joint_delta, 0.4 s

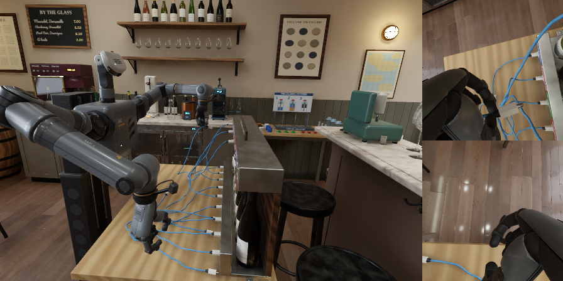R joints 28 118 -55 103 -68 60 -61, 425 -460 179, 34 50 -80, -41 -69 -60, 11, tips 17 27 107, 26 66 109, 6 43 75, -13 41 67. L joints 91 100 -83 104 -67 91 -38, 477 284 338, 25 -59 -77, 42 -65 64, 0, tips 17 -38 107, 24 -52 108, 6 -45 63, -14 -43 56. Torso joints 667. Base. Camera 601 -997 636, -7 96 -28, 100 8 2

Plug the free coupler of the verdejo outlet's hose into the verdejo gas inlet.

R500502499502501498500501t500500500i500500500m500500500r500500499 L486436499373485508440500t503489494i499510493m500500500r500500500 B500500500
